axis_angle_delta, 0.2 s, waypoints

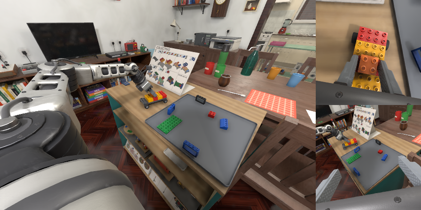R 340 -135 381, 51 77 -38, 85 -53 4, 110. L 513 531 70, 56 -16 -81, -28 -96 0, 39. Base. Head 46 36. Camera 101 63 431, 56 58 -59, 72 -70 0

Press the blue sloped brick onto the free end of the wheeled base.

right position: 0.0 0.0 0.0
left position: 0.0 -0.1 1.1; rotation: -0.23 -0.97 0.09 0.1; gripper: 7.7
